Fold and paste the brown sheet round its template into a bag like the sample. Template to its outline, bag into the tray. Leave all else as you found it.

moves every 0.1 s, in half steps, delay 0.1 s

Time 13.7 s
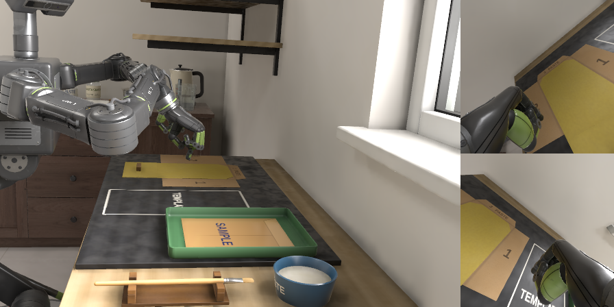C514 R473583570500600500599500514000t522544580i517548625m506544575r490540566l478539559e440554491 L456586641500600500401500486000t521456580i517453624m506456574r490460566l478461560e398537708

Re495478497 Le502482501
R498498499e497484497 L496498501e502486501
Re497488497 Le502490501
L498496499
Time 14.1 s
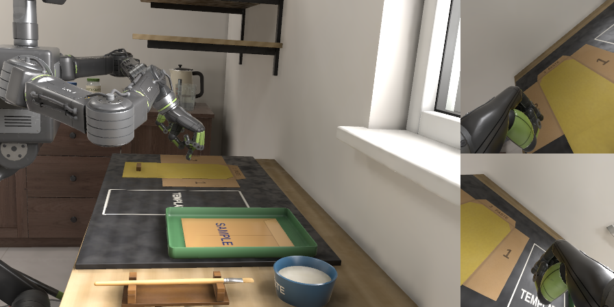C514 R473583570500600500599500514000t522544580i517548625m506544575r490540566l478539559e439549490 L456586641500600500401500486000t521456580i517453624m506456574r490460566l478461560e399533708

hold
hold
hold
hold
hold
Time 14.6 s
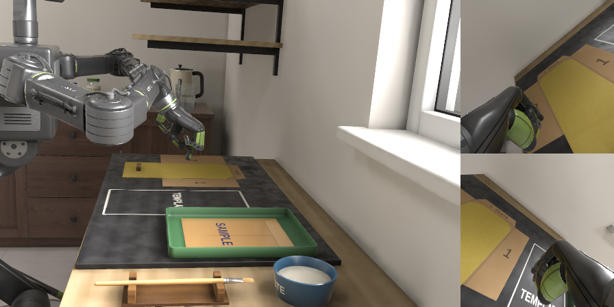C514 R473583570500600500599500514000t522544580i517548625m506544575r490540566l478539559e439548490 L456586641500600500401500486000t521456580i517453624m506456574r490460566l478461560e399533708

R494528507498498499500 L499510545498500499500
R493560513 L500522589496500499500
R490570516498496499500e498522506 L501528608494500498500e407514554
R493562513e495526503 L501526608492500498500
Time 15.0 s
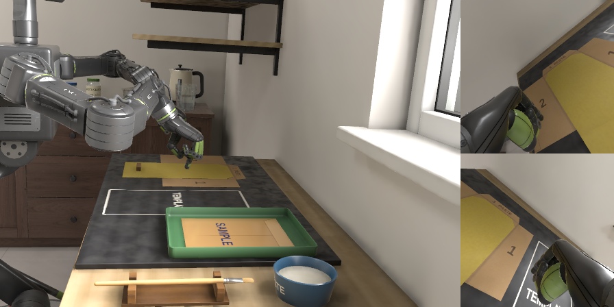C514 R472592571499600500599501515000t522544580i517548625m506544575r490540566l478539559e439551491 L456589652500600498401500486000t521456580i517453624m506456574r490460566l478461560e391535713

R495548505e493528502 L501524606492500498500
R496536501e496518501 L500526601494500498500
R498518499e498508499 L502532587496500499500
L500538570496500499500
